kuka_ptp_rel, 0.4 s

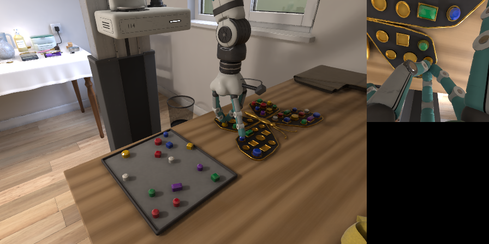R joints -9 45 113 0 22 141, 520 74 38, 0 0 -100, -67 -75 0, 2, tips 0 -7 147, 111 -36 131, 7 8 148, -7 7 148, -108 -35 133. Torso joints 744. Camera 931 -385 385, -70 50 -52, 59 81 -2

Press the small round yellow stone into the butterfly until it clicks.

PTP_REL {A1 0.00, A2 1.68, A3 -0.82, A4 0.01, A5 -0.84, A6 -0.01}
GRIP(2.2)
SET_thumb({thumb_x 0.0, thumb_y 16.5, thumb_z -10.3})
SET_index({index_x -6.9, index_y 2.7, index_z 5.9})
SET_middle({middle_x -9.8, middle_y -12.5, middle_z -9.3})
SET_ring({ring_x 9.7, ring_y -13.4, ring_z -9.1})
SET_little({little_x 6.1, little_y 2.0, little_z 6.2})
